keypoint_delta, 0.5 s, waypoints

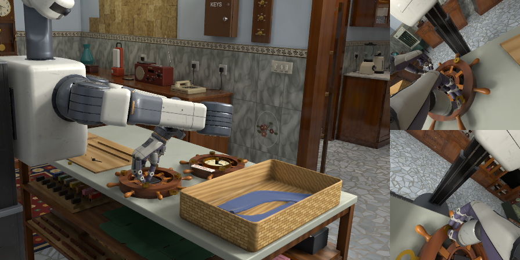R -153 528 1370, -1 100 0, -87 0 -50, 7, tips 15 36 125, 24 58 125, 7 57 125, -10 40 66, -21 39 59. L -137 531 1570, 0 100 1, 50 0 86, 7, tips 15 -36 125, 24 -58 126, 6 -58 126, -10 -40 66, -22 -39 60. Base. Camera 599, 1 25 97, 100 -3 0

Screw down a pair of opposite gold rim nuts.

R498504500482500507522500490t500500500i500500501m500500500r500500500l500500500 L498502500479500497524500502t500501499i500500500m500500500r500500500l501500499 B500500500
